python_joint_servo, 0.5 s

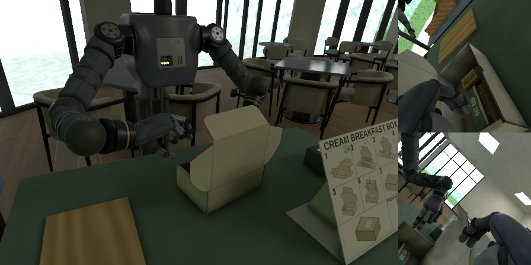R joints 46 37 -24 67 122 -90 -83, 566 -203 1013, 6 66 -75, -11 75 65, 46, tips 15 16 124, 24 77 125, 6 78 125, -10 40 66, -21 39 59. L joints 29 32 -35 114 58 -75 -36, 477 86 895, 23 0 -97, -17 98 -4, 34, tips 15 -22 124, 24 -71 125, 6 -72 125, -10 -40 66, -21 -39 60. Torso joints 709. Base. Camera 1042 -454 1311, -75 49 -44, 53 85 3
right.servo_j([0.799, 0.646, -0.420, 1.175, 2.129, -1.570, -1.457])
right.gripper.move(0.046)
right.move_thumb(0.015, 0.016, 0.124)
right.move_index(0.024, 0.077, 0.125)
right.move_middle(0.006, 0.078, 0.125)
right.move_ring(-0.010, 0.040, 0.066)
right.move_little(-0.021, 0.039, 0.059)
left.servo_j([0.506, 0.566, -0.619, 1.996, 1.018, -1.309, -0.625])
left.gripper.move(0.034)
left.move_thumb(0.015, -0.022, 0.124)
left.move_index(0.024, -0.071, 0.125)
left.move_middle(0.006, -0.072, 0.125)
left.move_ring(-0.010, -0.040, 0.066)
left.move_little(-0.021, -0.039, 0.060)
torso.move(0.709)
base.move(0.000, 0.000, 0.000)

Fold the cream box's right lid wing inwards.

right.servo_j([0.756, 0.674, -0.439, 1.106, 2.193, -1.469, -1.219])
right.gripper.move(0.048)
right.move_thumb(0.015, 0.015, 0.124)
right.move_index(0.024, 0.078, 0.125)
left.servo_j([0.372, 0.461, -0.603, 2.140, 0.673, -1.285, -0.194])
left.move_middle(0.006, -0.072, 0.126)
left.move_little(-0.021, -0.040, 0.059)
